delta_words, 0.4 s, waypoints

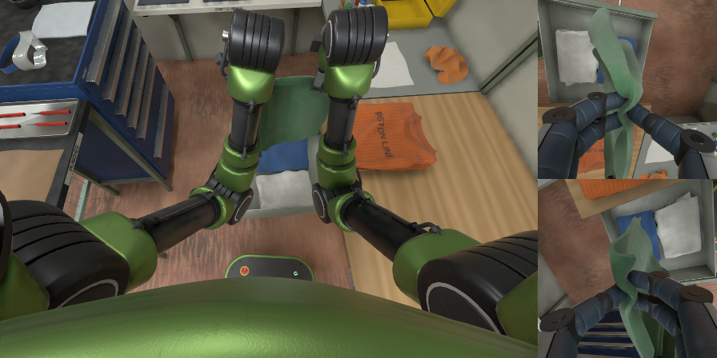R 122 437 458, -6 97 25, -13 24 -96, 0, tips 0 -7 142, 12 9 144, -12 8 144. L -15 437 447, 6 97 25, -13 -24 96, 0, tips 0 8 143, 12 -9 145, -12 -9 145. Base. Head 3 66. Camera 1599, 0 91 40, 100 0 0

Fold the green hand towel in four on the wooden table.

R up 48 near 1 open 1t500511495i500492496m500491496 L up 48 tipaway 0t500488494i500510496m500510496 B500500500
